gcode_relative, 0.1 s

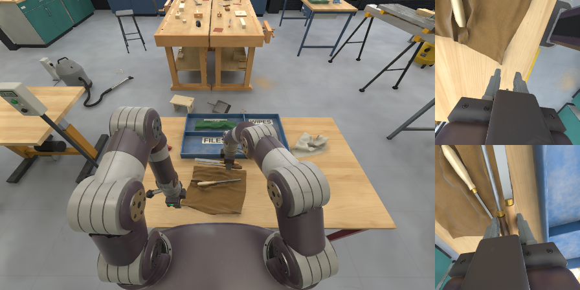R 499 -60 894, 1 0 -100, 99 -12 1, 40. L 291 178 906, 0 0 -100, -100 0 0, 31. Base. Head 0 52. Camera 17 1 1679, 61 0 -79, 0 -100 0

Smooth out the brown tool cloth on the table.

T1 G91 G1 X0.4 Y-0.5 Z-0.3 A0.0 B0.0 C0.0 S33.4
T2 G91 G1 X0.5 Y-0.5 Z-0.1
M100 (base) -3.8 0.3 0.0
